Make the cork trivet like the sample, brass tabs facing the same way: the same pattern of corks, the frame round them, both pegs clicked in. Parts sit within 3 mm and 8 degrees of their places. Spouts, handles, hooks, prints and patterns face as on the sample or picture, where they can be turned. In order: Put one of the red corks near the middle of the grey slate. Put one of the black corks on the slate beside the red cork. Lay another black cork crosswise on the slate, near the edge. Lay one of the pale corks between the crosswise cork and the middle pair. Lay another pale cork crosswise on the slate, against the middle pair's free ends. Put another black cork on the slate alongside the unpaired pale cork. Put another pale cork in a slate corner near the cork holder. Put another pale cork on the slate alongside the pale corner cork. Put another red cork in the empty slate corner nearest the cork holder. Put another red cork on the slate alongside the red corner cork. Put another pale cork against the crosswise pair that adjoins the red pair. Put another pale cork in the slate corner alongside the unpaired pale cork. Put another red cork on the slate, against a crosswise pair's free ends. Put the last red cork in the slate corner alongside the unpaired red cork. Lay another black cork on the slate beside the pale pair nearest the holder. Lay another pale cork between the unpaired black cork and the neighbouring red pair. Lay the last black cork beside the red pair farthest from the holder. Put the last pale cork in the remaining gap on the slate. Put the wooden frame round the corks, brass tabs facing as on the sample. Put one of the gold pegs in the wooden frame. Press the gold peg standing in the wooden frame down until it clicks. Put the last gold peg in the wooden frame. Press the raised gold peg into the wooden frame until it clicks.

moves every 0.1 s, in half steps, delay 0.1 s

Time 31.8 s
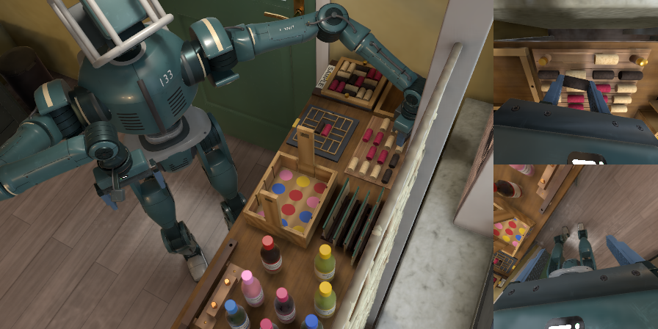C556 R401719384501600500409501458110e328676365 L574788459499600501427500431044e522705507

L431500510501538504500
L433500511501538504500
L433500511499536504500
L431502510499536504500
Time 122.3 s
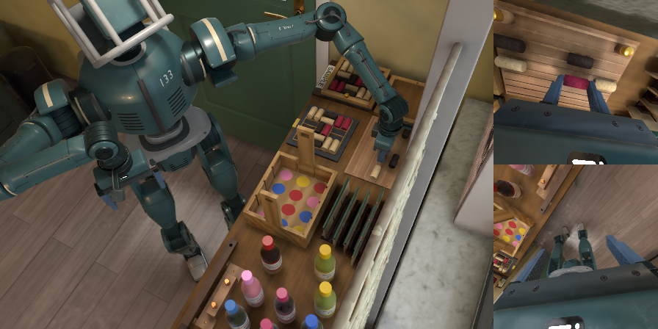C556 R401719384501600500409501458110e328676365 L561793450500600500451500413044e522707506

L458480521
L436492530498500502500
L418498539498502502500e473490564
Re500500500 L409500543497502504500e466494569
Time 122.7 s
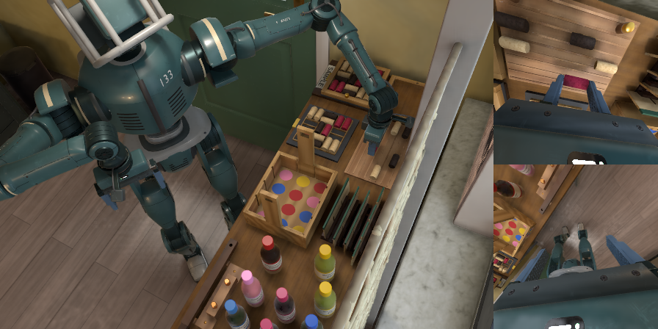C556 R401719384501600500409501458110e328676365 L552788454500600499451499413044e519705516

L407500545497500504500
L407500545497500504500
L407502547
L407500545497502504500
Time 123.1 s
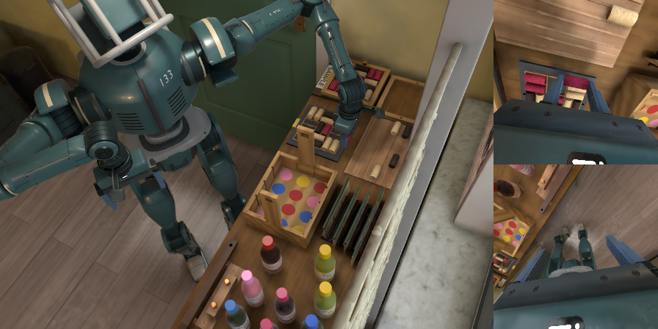C556 R401719384501600500409501458110e328676365 L528789465498600496451496413044e508702533

L405500545e452490557
L407500545498500502500e451488550
L416498540498500502500e454484541
L427500534497502504500
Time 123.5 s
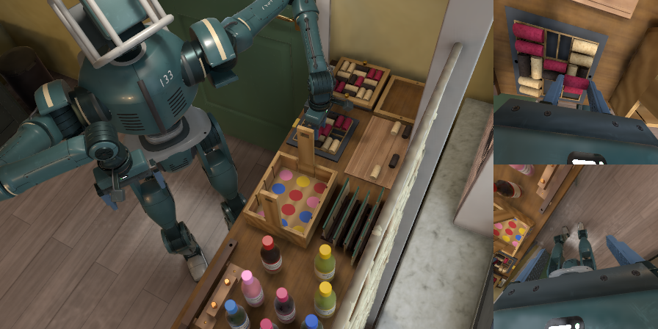C556 R401719384501600500409501458110e328676365 L507789474497600494450494414044e497698544

L449504524
L471506515
L486512508
L497516504
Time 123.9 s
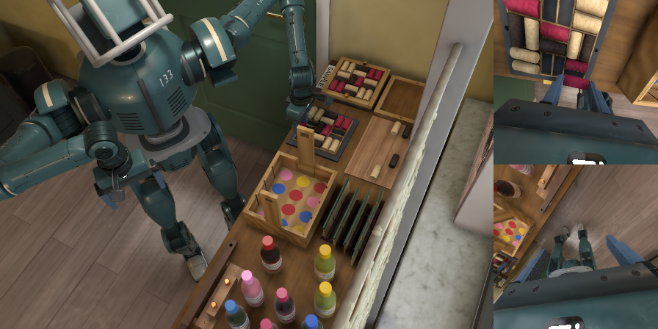C556 R400719384501600500409501458110e328676365 L497789478496600493450492414044e494696547

L502512500
L500506500
L500502500
hold
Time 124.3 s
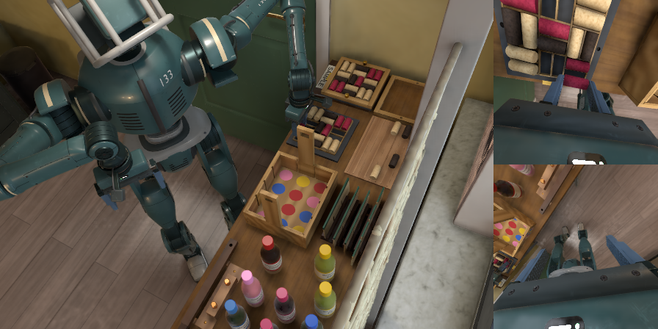C556 R400719384501600500409501458110e328676365 L497792479496600493450492414044e495697546

hold
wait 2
L500508500
L500514500
L500518500
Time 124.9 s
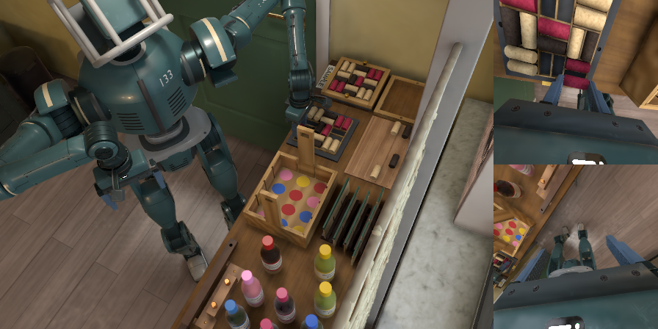C556 R400719384501600500409501458110e328676365 L497793479495600493450492414044e495697545

L500518500
L500514500
L502510500e499508504
L502508502e500506500
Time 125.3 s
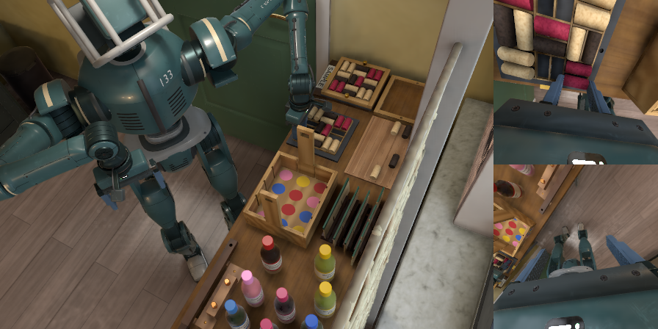C556 R401719384501600500409501458110e328676365 L498796478495600493450492414044e498698544

L500506500e502502500
L500506500500500500500e503504496
L500506500500500500510e502502498
L500506500500500500507
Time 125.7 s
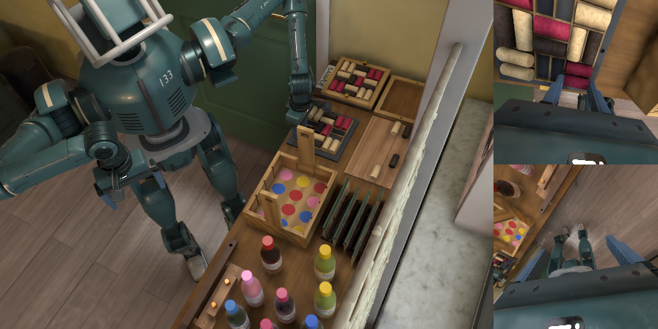C556 R400719384501600500409501458110e328676365 L498797479495600492450491414044e497699544

hold
L500502498
hold
L500494500
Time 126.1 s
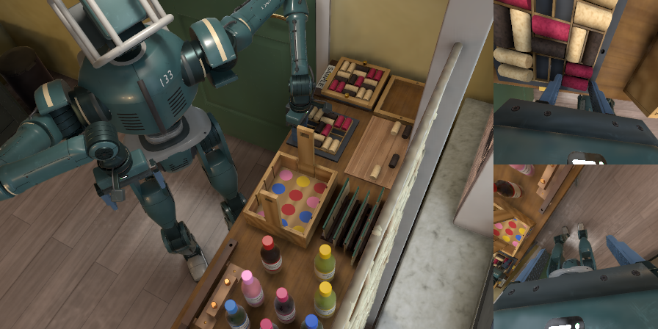C556 R400719384501600500409501458110e328676365 L498798478495600492450491414051e498699544

L500488500
L502478500
L506468499
L523470498
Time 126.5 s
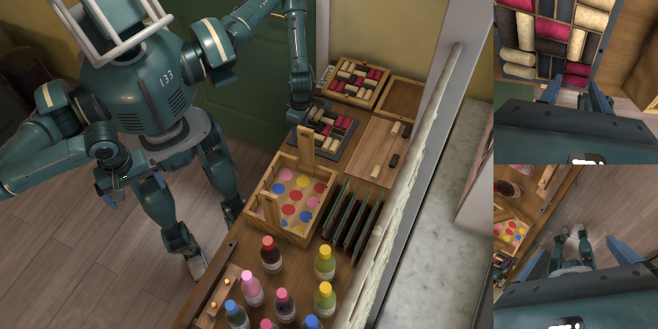C556 R401719384501600500409501458110e328676365 L498794478495600493450491414051e496698545

L541480495502498498500
L568492493e512510490
L589498491502500498500e521514483
L599500491e529510475
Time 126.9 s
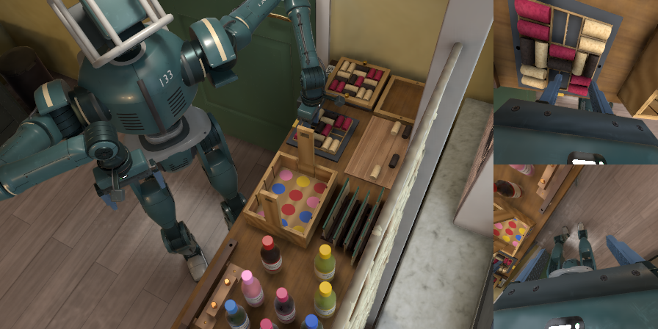C556 R400719384501600500409501458110e328676365 L510790478496600494450493414051e496698545

L603502491502500498500e531512473
L603500489
L605500490502500498500
L603500491
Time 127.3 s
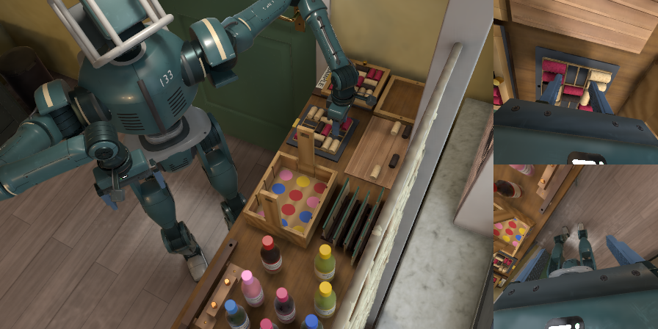C556 R400719384501600500409501458110e328676365 L535790476497600496450495414051e505701537

L603500489503500496500
L605500490
L605500490502498498500
L605500492502498498500
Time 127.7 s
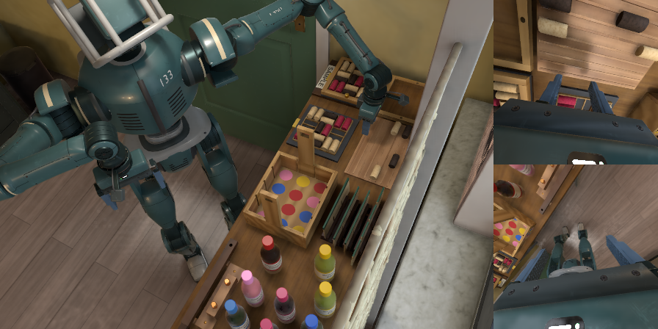C556 R401719384501600500409501458110e328676365 L559790474498600497450496413051e514703525

L603500491503500496500
L593500492503500496500
L580502494505500497500
L557506498
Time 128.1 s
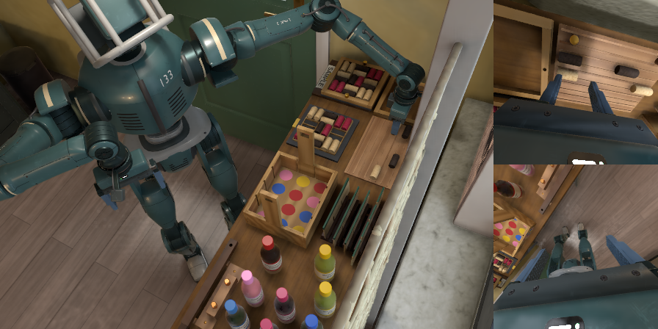C556 R401719384501600500409501458110e328676365 L579790472499600499450499413051e521707510

L535512500
L516516503
L506518501
L502514500500500498500
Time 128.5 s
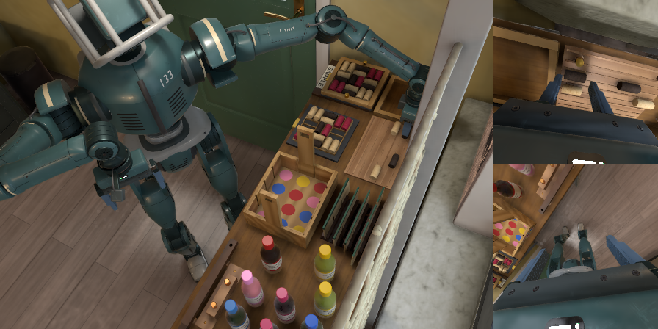C556 R401719384501600500409501458110e328676365 L584793472499600500450499413051e523709504

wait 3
L500500500
hold
hold
L500504502500498500500
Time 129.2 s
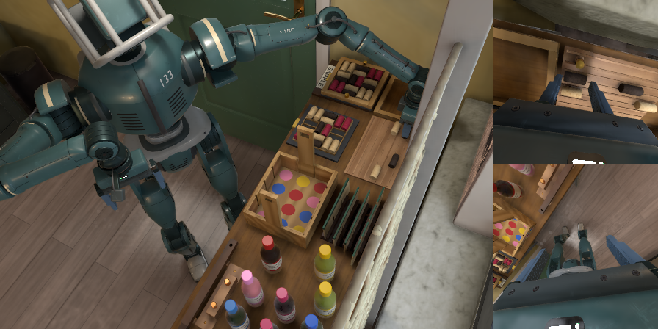C556 R401719384501600500409501458110e328676365 L584794472500600500450500413051e523709504

L499506504
L500508502500498500500
L500510502
L498510500
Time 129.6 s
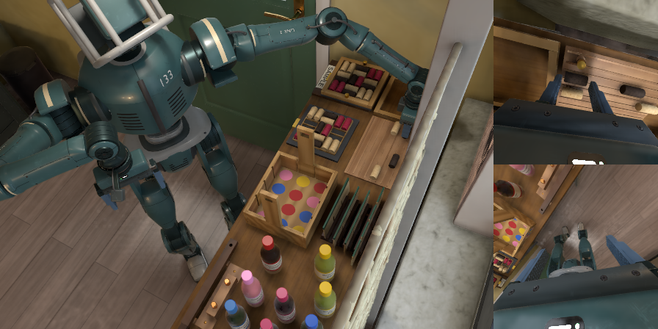C556 R401719384501600500409501458110e328676365 L584796473500600500451500413051e523709503

L500508500
L500506500
hold
hold
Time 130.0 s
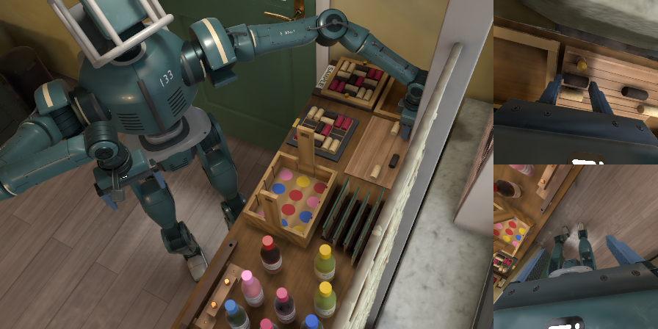C556 R401719384501600500409501458110e328676365 L584797473500600500452500413051e523710502

L500500500500500500489
hold
hold
L500500500500500500493
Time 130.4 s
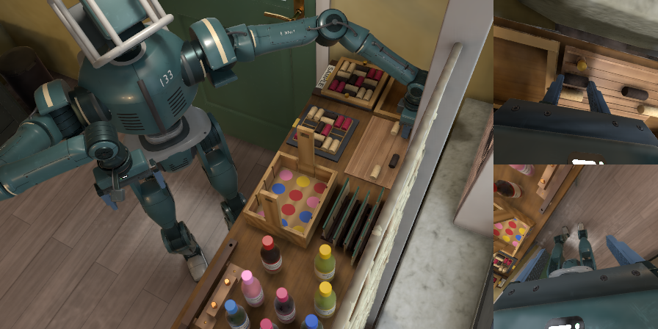C556 R401719384501600500409501458110e328676365 L584797473500600500452500413044e523710502

hold
L500494500
L500488500
L500474500
L498462500500502500500
L494462499500510500500
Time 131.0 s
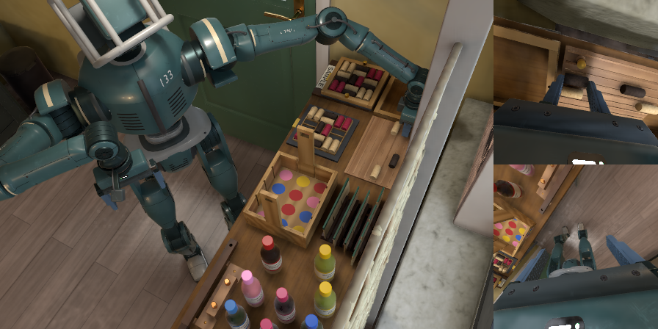C556 R401719384501600500409501458110e328676365 L584793473500600500451500413044e523708505

L488470500502518502500
L476484500501526504500
L463494502501534504500
L455498500499536504500
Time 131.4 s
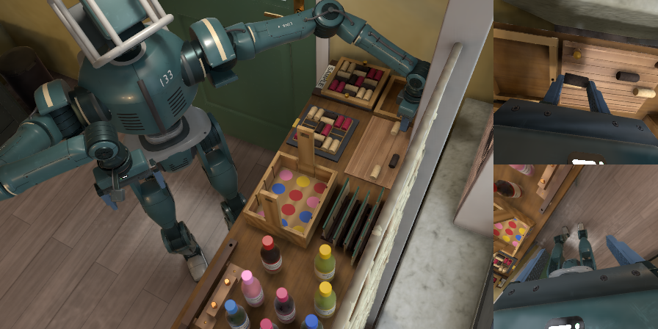C556 R401719384501600500409501458110e328676365 L581788473499600501440500420044e521706509

L451500500499536504500
L449502501501538504500
L449500501501538504500
L449500501499536504500e484500532
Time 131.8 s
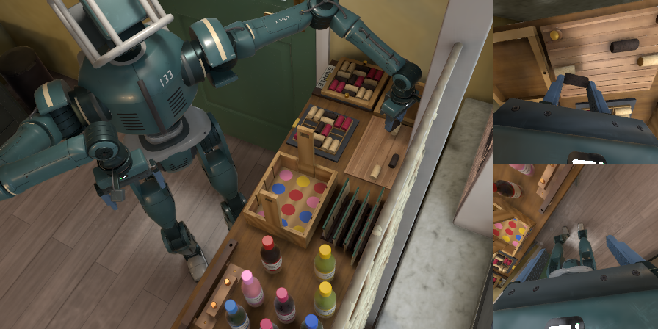C556 R401719384501600500409501458110e328676365 L570788473498600501420499440044e518705517

Re500504500 L449500501499536504500e484502532
L449500499499536504500e486498524
L449500499499536504500e488496520
L449502501501536504500e488498522
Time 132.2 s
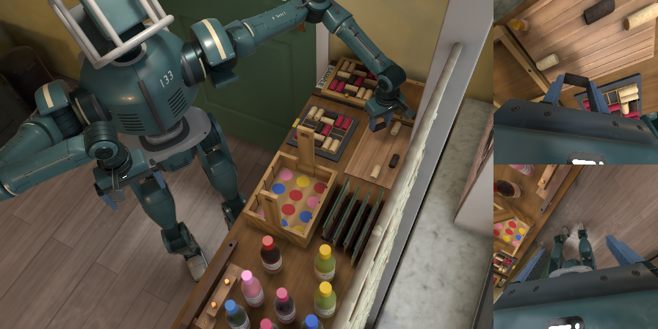C556 R401719384501600500409501458110e328676365 L557788473496600502405497468044e514704525

L449500501499536504500e488498522
L449500499499538506500e488496520
L449500499499538506500e491498519
L449500499499536504500e489500518
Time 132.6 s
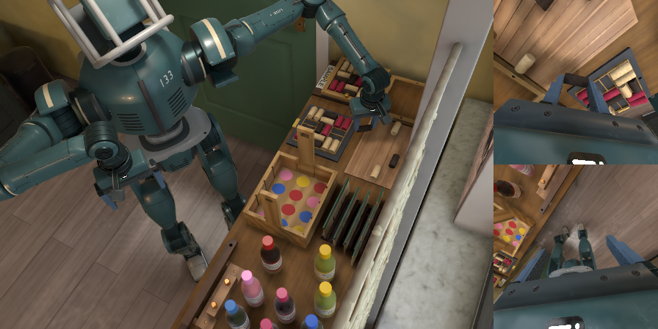C556 R401719384501600500409501458110e328676365 L546788473494600503400494496044e511703529

L449500501499536504500
L449500501499536506500
L451500502499536506500
L453500500499536506500
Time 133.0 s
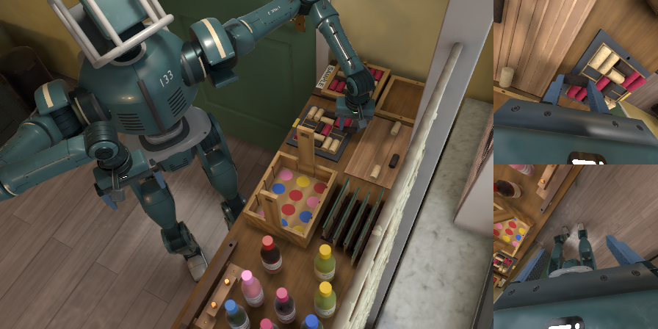C556 R400719384501600500409501458110e328676365 L536788473493600504403492521044e509703532

L459500501497536506500
L471502501497530504500
L484506499500522502500
L492512499500512502500
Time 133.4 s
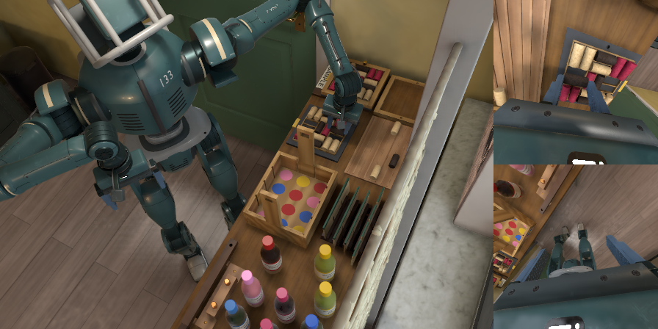C556 R400719384501600500409501458110e328676365 L527788473492600505412490546044e508702534

L498516500
L500512502
L500506502
L500502500
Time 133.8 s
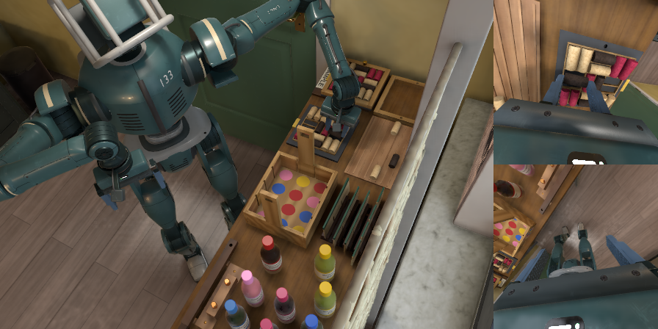C556 R401719384501600500409501458110e328676365 L526791473491599505414490550044e509702533

hold
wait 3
L504506503
L505512505
L503514505
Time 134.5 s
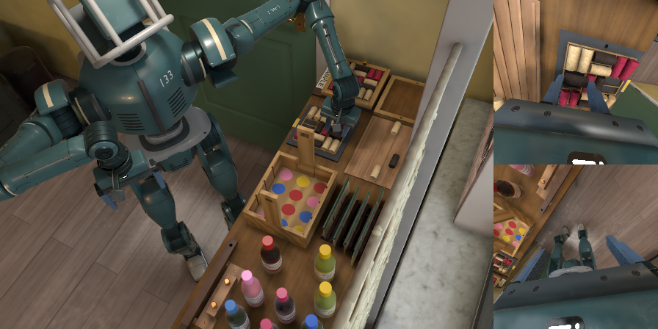C556 R400719384501600500409501458110e328676365 L527792473491599505414490550044e509702532

L502516502
L500514498
L500512498
L502508500
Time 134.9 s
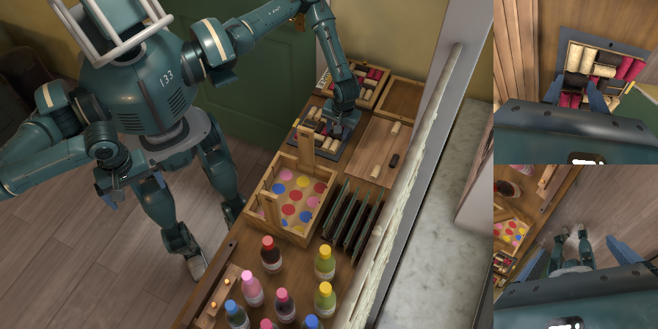C556 R401719384501600500409501458110e328676365 L527795473491599505414489550044e510702531

L500506500
L500504500
L500502500500500500510
L500502500500500500507
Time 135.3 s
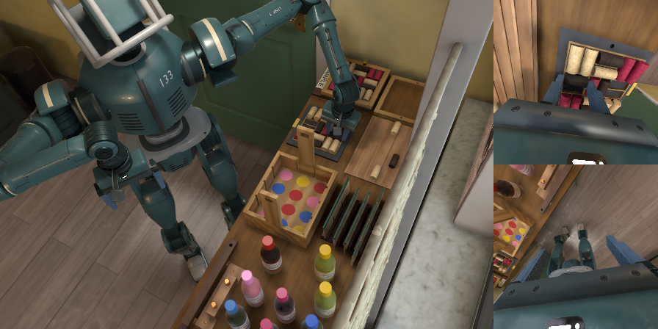C556 R400719384501600500409501458110e328676365 L527796473491599505414490550044e510702531

hold
hold
L500498500
L500494500
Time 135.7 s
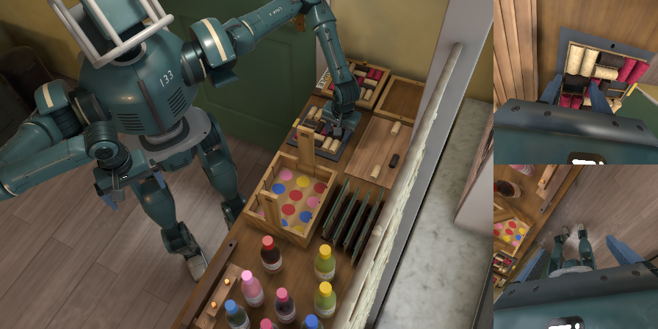C556 R401719384501600500409501458110e328676365 L527796473491599505414490550051e510702530

L500488500
L500480500e494506511
L498476502500500500467
L490482508498500498500
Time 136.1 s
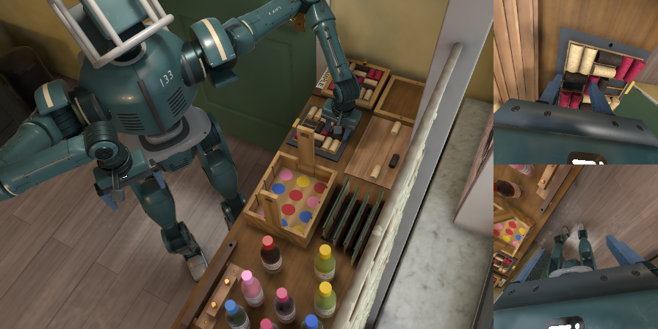C556 R401719384501600500409501458110e328676365 L527793473491599505414490550051e509703533

L482492519499500496500
L463498536497500495500
L446500554497500493500
L439498560497500493500e437480558
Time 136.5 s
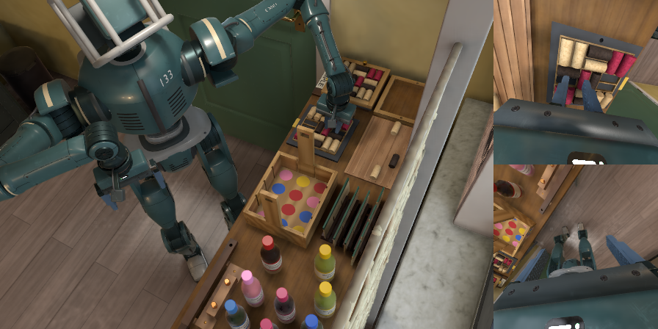C556 R401719384501600500409501458110e328676365 L521791479494600503414493550018e501699541

L441498559495500493500e432482553
L456500545495500495500e442484541
L471504529497500495500
L485510514
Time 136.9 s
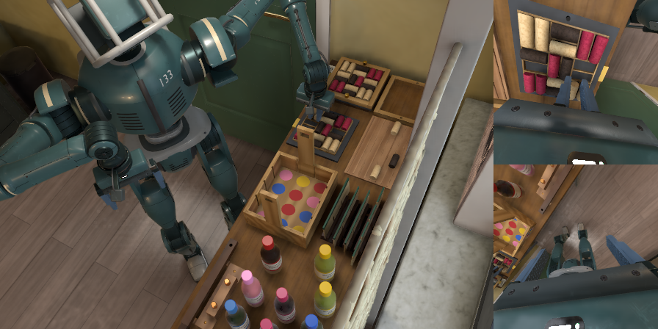C556 R400719384501600500409501458110e328676365 L510791489499600500414499550018e490696549

L497512504
L502512502
hold
L500502500
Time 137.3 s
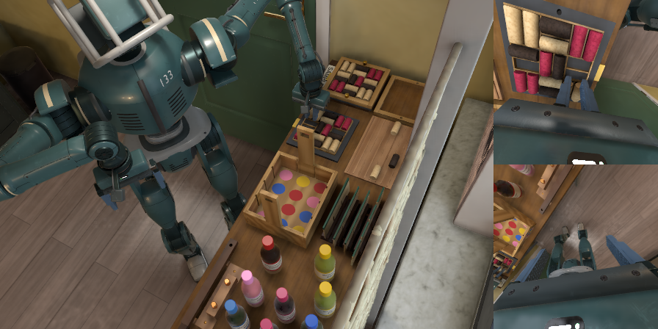C556 R401719384501600500409501458110e328676365 L508793491500600500414500550018e489696550

hold
hold
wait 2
L498504498
L496510497
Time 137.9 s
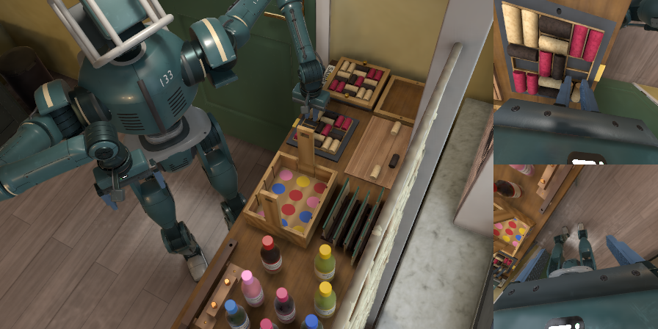C556 R400719384501600500409501458110e328676365 L508794491500600500414500550018e489696550

L498514500
L500516502
L502514502
L503508505
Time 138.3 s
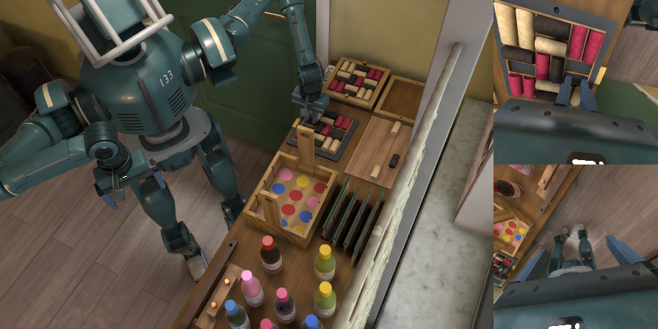C556 R401719384501600500409501458110e328676365 L508797491500600500414500550018e491697548

L503504505
L501502504
L502500502
L502500502
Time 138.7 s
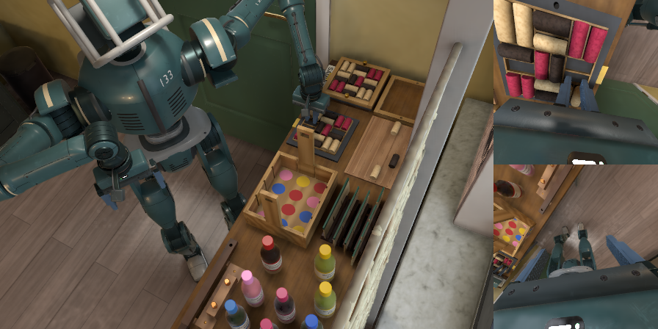C556 R401719384501600500409501458110e328676365 L508798492500600500414500550018e491697549

L502502502
hold
L498502498
hold
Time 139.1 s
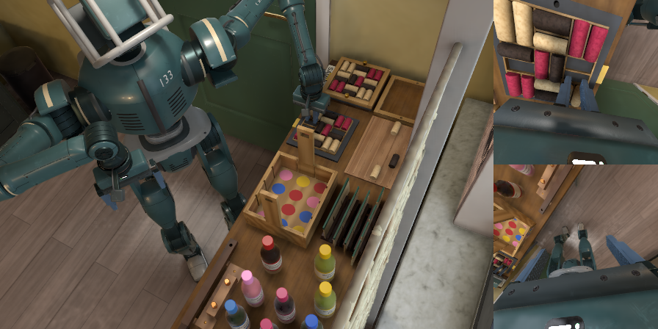C556 R400719384501600500409501458110e328676365 L509798492500600500413500550018e491697548

L497500495
L497498495
L499494496
L500488498
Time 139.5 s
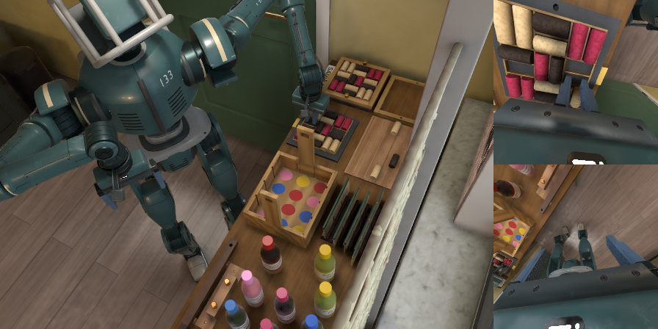C556 R401719384501600500409501458110e328676365 L508798491500600500414500550018e491697548

L500478500e484498511
L496470497500500500482
L490474486
L480482472
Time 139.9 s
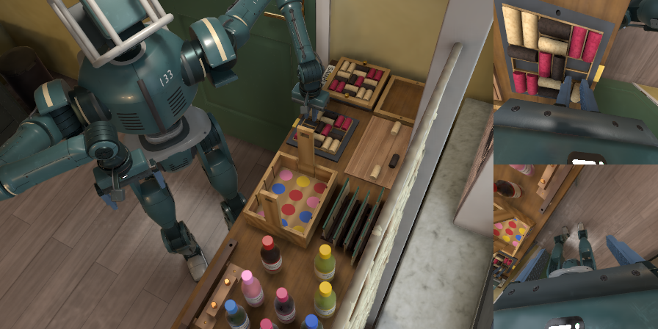C556 R400719384501600500409501458110e328676365 L507792490500600500414500550008e489696550

L465492453
L454500439e547524465
L448502434e556528457
L452500437e557528449
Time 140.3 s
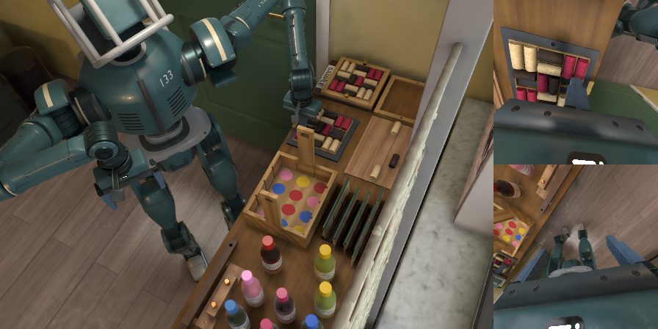C556 R400719384501600500409501458110e328676365 L498791477500600500414500550000e498700543

L465502453e546518455
L478504472e530512469
L490508488
L496514497
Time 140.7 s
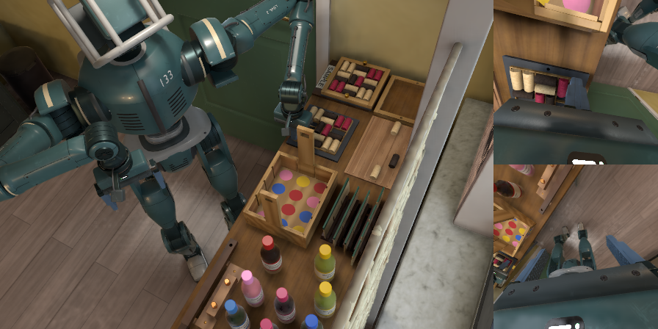C556 R401719384501600500409501458110e328676365 L493792470500600500414500550000e506703536

L500512500
L500506500
L500502500
hold
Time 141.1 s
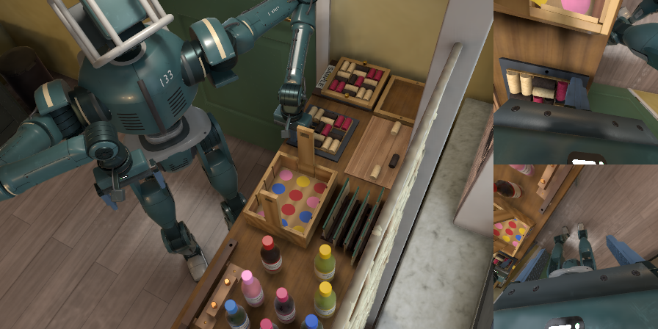C556 R401719384501600500409501458110e328676365 L493794470500600500414500550000e507703535

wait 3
L501504504
L501508506
L501512506
L502514502500502500500
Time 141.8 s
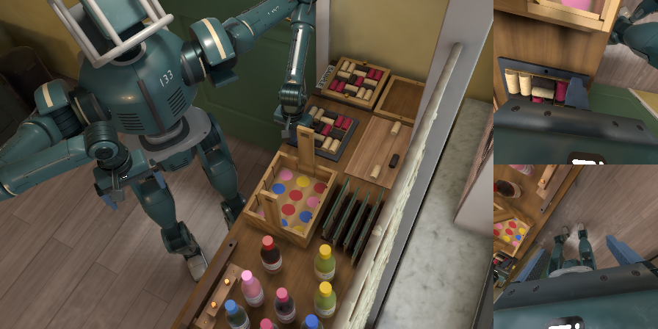C556 R401719384501600500409501458110e328676365 L493795471500600500414500550000e507703535

L502512502e508492487
L501510504
L501506504
L503502505
